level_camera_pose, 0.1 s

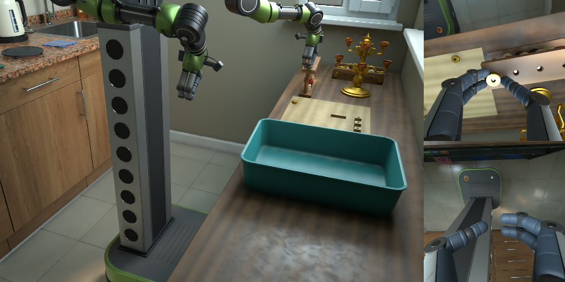R -54 395 1035, -12 99 3, -29 -1 -96, 19, tips 0 -19 130, 12 18 131, -12 17 130. L 456 460 1661, -1 100 -1, 59 1 81, 21, tips 0 20 145, 12 -17 147, -12 -19 147. Base. Camera 1376, 1 46 89, 100 -3 0
R486599509488599503471499404019t500500500i500500500m500500500 L614615665499600499559501581021t500500500i500500500m500500500 B500500500

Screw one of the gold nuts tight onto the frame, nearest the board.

R486599509488599503471500404019i500500499 L614614665500600500507500600031t500505500i500493500m500495500
